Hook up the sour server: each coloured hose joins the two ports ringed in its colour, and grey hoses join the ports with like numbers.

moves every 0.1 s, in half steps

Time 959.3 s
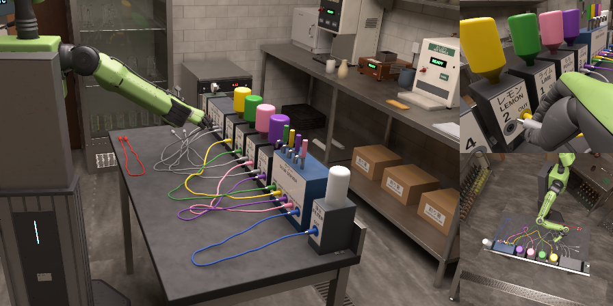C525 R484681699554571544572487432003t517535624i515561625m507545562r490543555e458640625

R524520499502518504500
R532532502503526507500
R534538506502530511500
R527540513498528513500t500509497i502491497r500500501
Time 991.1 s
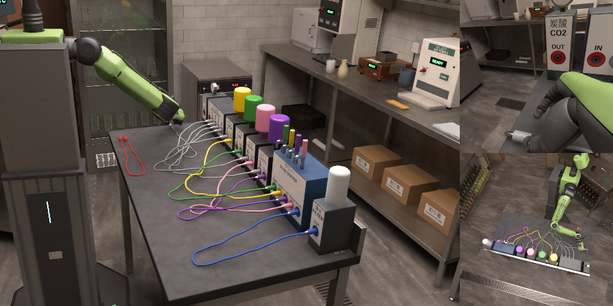C525 R436706769475579557591499541017t515524624i515570625m506544574r490540566e442651661

R483520515499500502500
R489518509499500502500
R494516506499500502500
R496508502
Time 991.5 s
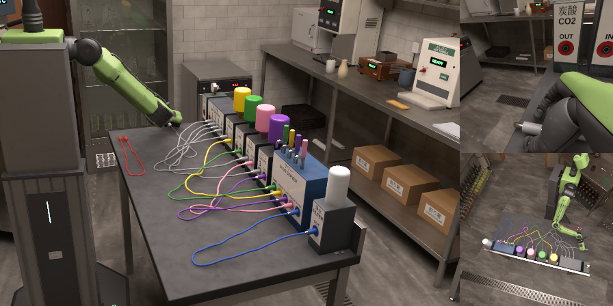C525 R434710771474579556591500542017t515524624i515570625m506544574r490540566e437656663

hold
hold
hold
Rt500504500i500495500
R500502500
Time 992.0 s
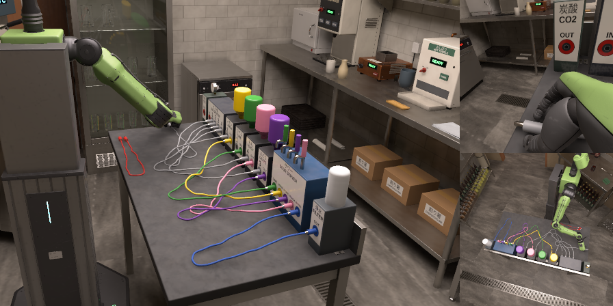C525 R433711771474579556591500542014t516527624i515568625m506544574r490540566e436657663

Ri500495500
Rt499504500i500495500
Ri500495500
Rt499504500i500494500
